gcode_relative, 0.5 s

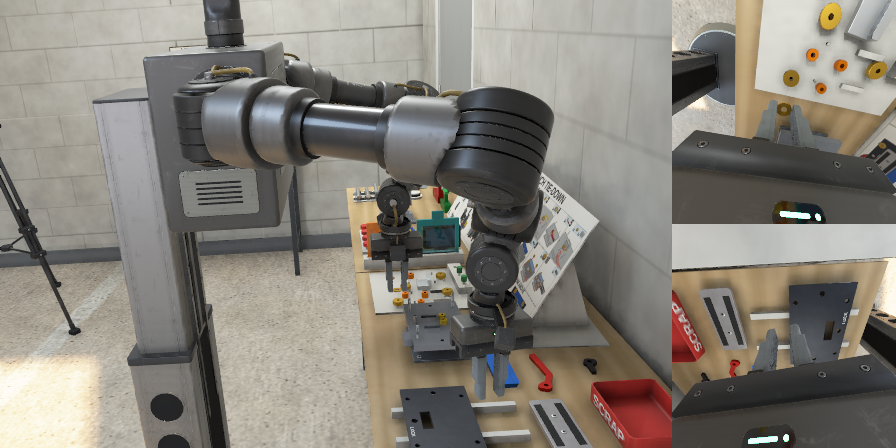R 438 -279 95, 0 0 -100, -98 -19 0, 19. L 343 174 65, 0 0 -100, 100 0 0, 20. Base. Camera 232 -1069 637, -1 95 -32, 100 -1 -6

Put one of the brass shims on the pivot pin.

T2 G91 G1 X17.4 Y-110.7 Z16.3 A0.0 B0.0 C0.0 S0.0
